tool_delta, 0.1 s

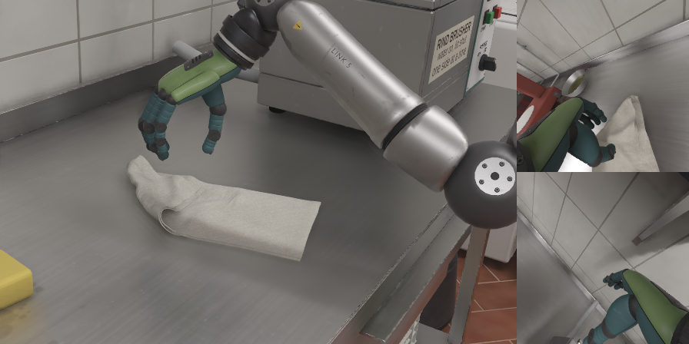R -26 75 1244, 0 100 0, -97 0 26, 96, tips 15 -12 123, 21 106 124, 4 106 125, -13 107 122, -28 104 102. L -72 368 871, 1 100 0, 99 -1 13, 44, tips 15 -18 124, 21 -75 125, 4 -78 125, -13 -76 122, -27 -78 109. Camera 1313, 3 42 91, 100 -7 0

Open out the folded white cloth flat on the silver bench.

L502499503500500497497t500498500i500502500m500501500r500500500l500500500
